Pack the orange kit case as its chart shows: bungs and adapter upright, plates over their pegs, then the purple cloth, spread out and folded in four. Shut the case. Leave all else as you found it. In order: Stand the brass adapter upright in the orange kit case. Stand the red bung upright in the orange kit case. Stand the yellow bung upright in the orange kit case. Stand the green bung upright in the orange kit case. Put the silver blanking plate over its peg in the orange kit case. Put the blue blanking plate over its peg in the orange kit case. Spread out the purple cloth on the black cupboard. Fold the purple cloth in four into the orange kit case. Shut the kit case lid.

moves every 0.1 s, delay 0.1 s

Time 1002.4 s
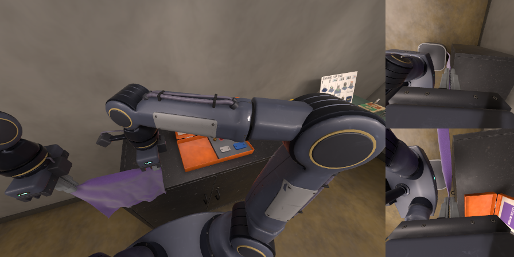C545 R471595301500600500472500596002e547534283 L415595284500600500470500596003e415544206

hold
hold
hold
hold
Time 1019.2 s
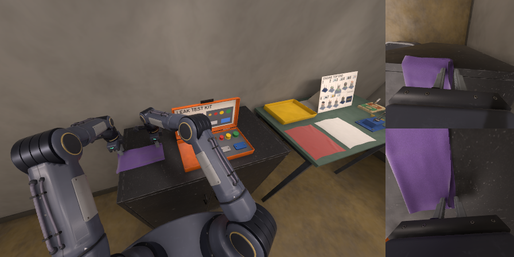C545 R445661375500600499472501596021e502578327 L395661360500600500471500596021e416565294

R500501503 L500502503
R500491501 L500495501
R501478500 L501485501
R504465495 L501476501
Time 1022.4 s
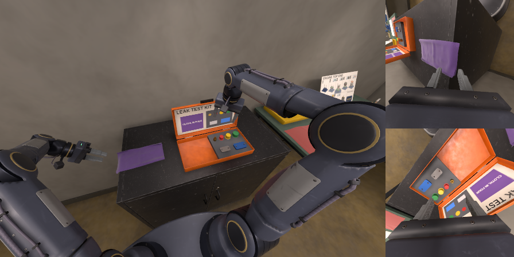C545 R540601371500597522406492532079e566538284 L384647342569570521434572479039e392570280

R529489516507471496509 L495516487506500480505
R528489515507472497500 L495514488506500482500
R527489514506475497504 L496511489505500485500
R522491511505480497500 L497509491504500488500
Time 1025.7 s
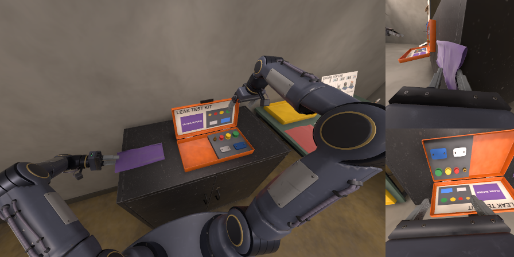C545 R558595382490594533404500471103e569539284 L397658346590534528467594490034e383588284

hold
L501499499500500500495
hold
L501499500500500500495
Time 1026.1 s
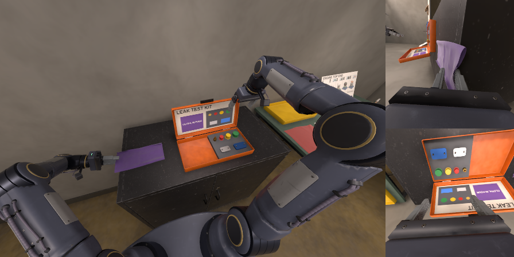C545 R558595382490594533404500471103e569538284 L397658346590534528467594490024e383588284

hold
L500499499500500500495
hold
L500499499500500500495
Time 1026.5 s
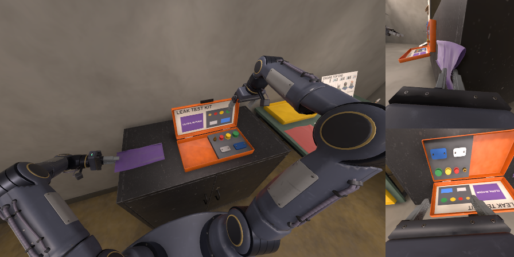C545 R558595382490594533404500471103e569538284 L397658346590534528468594489014e383588284

hold
L501500499501500500497
hold
L500499499500500500497
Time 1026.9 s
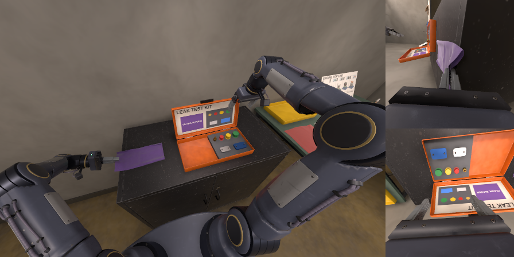C545 R558595382490594533404500471103e569538284 L397658346590534528468594490003e383588284

hold
hold
L501500499500500500504
hold
hold
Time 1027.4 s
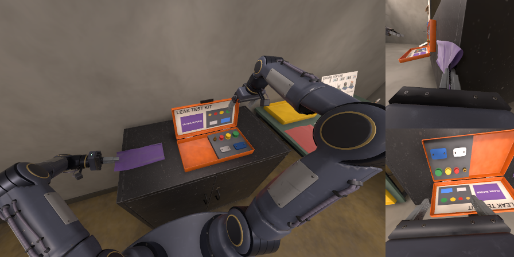C545 R558595382490594533404500471103e569538284 L397658346590534528468594490003e383588284

hold
hold
hold
hold
L503488500499500505500
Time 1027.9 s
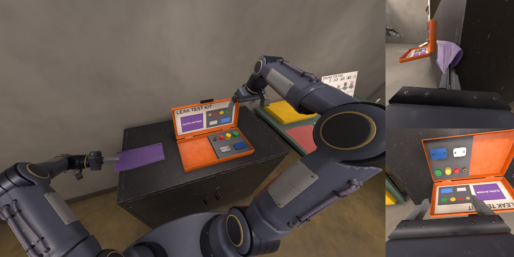C545 R558595382490594533404500471103e569538284 L397658346590534528468594490003e383588284

L505478501498500510500
R501499499 L508469501496501514500
L509468501495501515500
L510466501495501516500
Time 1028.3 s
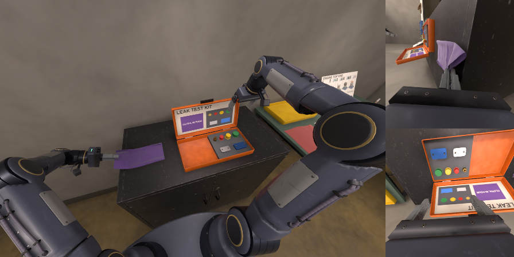C545 R558595382490594533404500471103e569538284 L399651347585545527457589487003e388577282

L513465501495501517500
L518460502495500519500
L523457502494500520500
L525454502494500521500
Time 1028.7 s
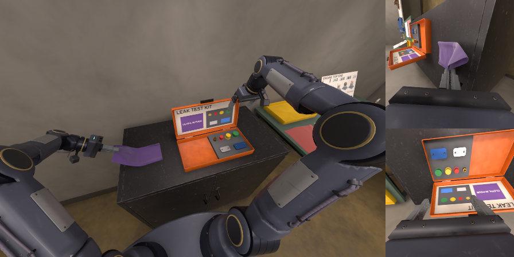C545 R558595382490594533404500471103e569538284 L404637348572566522437575481003e400560278

L526453502493501522500
L526455502494500521500
L528457501495500517500
L531460500497500511500
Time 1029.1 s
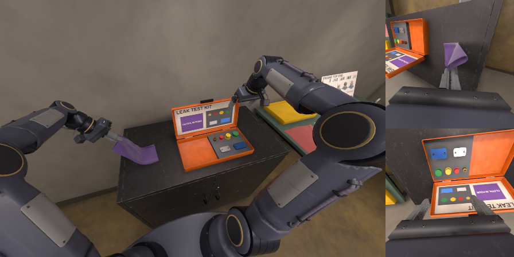C545 R558595382490594533404500471103e568539284 L414618349548586515417551475003e415546271

L534465500
L538467499
L539470499
L541476499e515494497
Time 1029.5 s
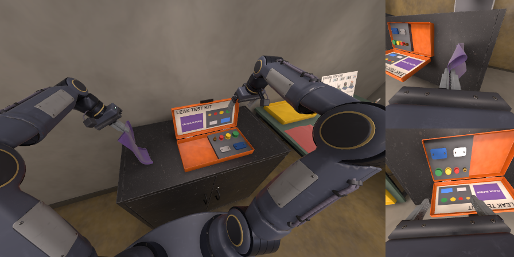C545 R558595382490594533404500471103e568539284 L428603350539591513413541474003e422541266

L542486500
L543498501
L545506501
L546510501
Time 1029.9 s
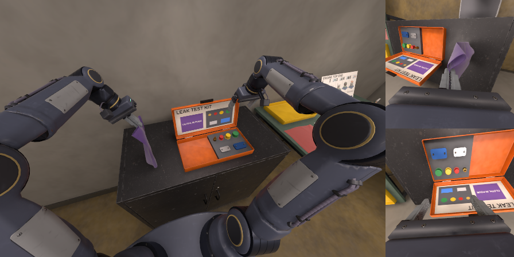C545 R558595382490594533404500471103e568539284 L445597350540591512413542474003e428539265

L546511501
L545512502
L544513504500500499500
L544514506
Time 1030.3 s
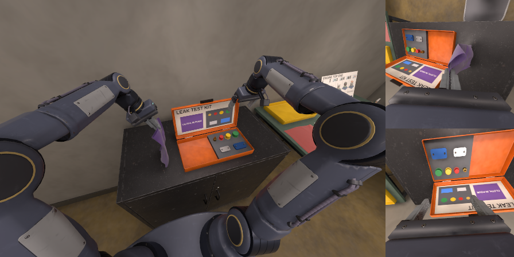C545 R557595382490594533404500471103e568539284 L464602351540591512413541474003e433539266

L542516508
L541517509
L541518510
L540518511
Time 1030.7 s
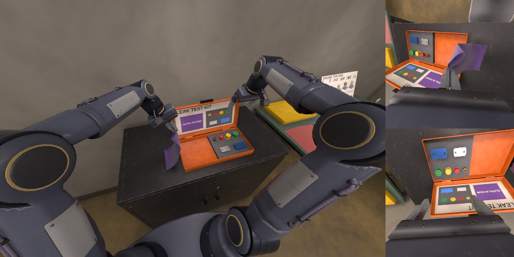C545 R557595382490594533404500471103e568539284 L482609355540591512413542474003e441541273

L541519511
L540518510
L539517510e528513517
L534514509
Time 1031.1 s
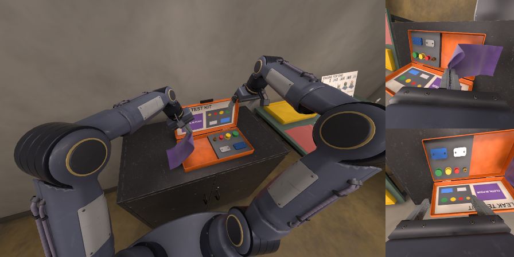C545 R557595382490594533404500471103e568539284 L499617360540591512413542474003e450545281

L532513508
L530512508
L531513508
L532513509
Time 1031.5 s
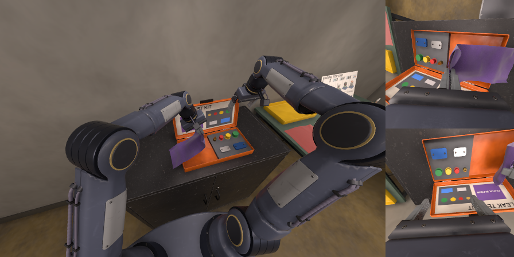C545 R557595382490594533404500471103e568539284 L512622364540591512413542474003e460551287

L531512508
L526510506
L521508505
L512504503
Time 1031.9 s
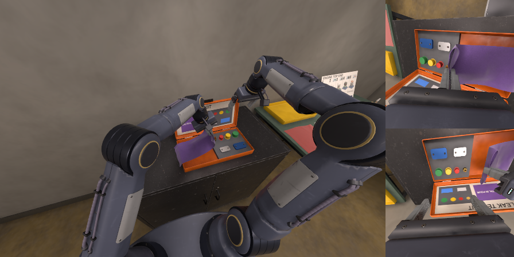C545 R557595382490594533404500471103e568538284 L526628368540591512413542474003e468558292

hold
hold
hold
hold
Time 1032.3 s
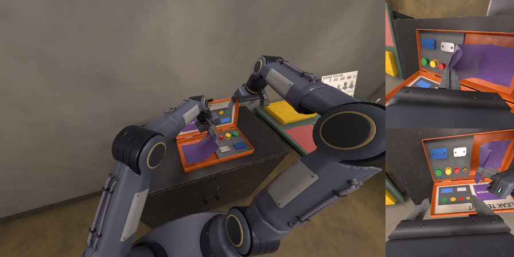C545 R557595382490594533404500471103e568538284 L529629369540591512413542474003e470560293

hold
L498499498
hold
hold
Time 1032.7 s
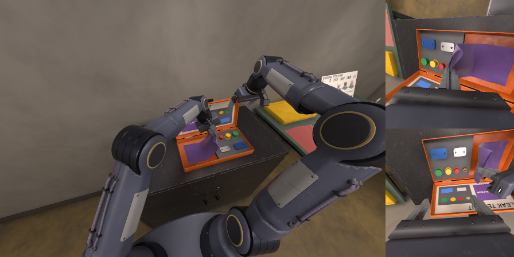C545 R557595382490594533404500471103e568539284 L529629369540591512413542474003e470560293

hold
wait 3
L492506497502500495500
L483513495503500489500
L473516492504499487500
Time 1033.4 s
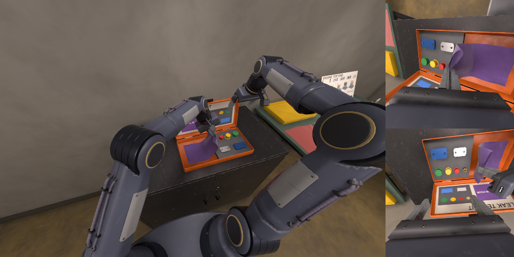C545 R557595382490594533404500471103e568538284 L528630369542590513414544475003e468559293

L469516490504499487500
L467515488504500488500
L465515488503500489500
L466516489502500493500
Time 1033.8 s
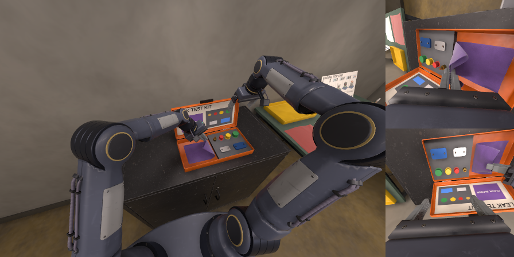C545 R557595382490594533404500471103e568539284 L516637365558579518424561477003e450554292

L468519489501500496500
L471521490
L472522490
L475523491
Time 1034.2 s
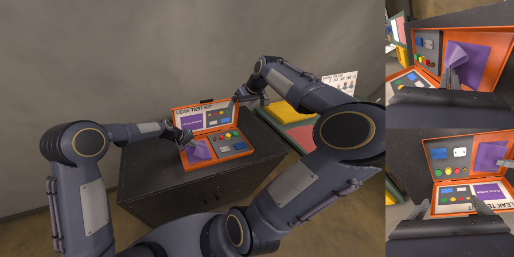C545 R558595382490594533404500471103e568539284 L504645361564575520429567478003e436556293

L479522493
L485520495
L491517496
L496510498
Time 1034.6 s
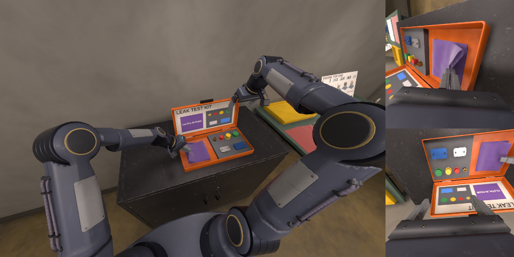C545 R558595382490594533404500471103e568539284 L495654359564575520429567478003e429559295

L498503498
hold
hold
hold
